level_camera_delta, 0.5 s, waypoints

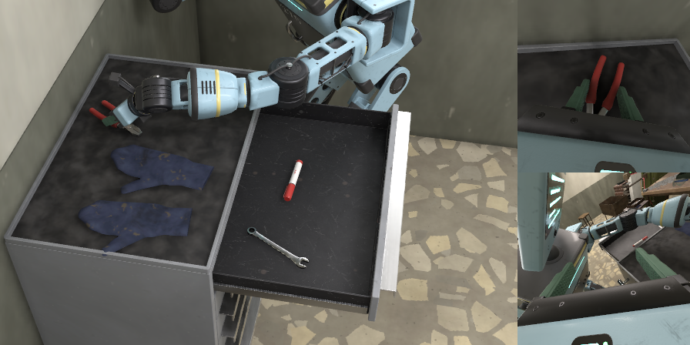R -182 989 1763, 80 29 -53, -59 18 -79, 110. L -369 1254 1450, -62 66 43, 56 -2 83, 51. Camera 1382, 0 71 70, 100 1 0

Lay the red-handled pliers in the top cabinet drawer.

R500500500 L511479495500500500491
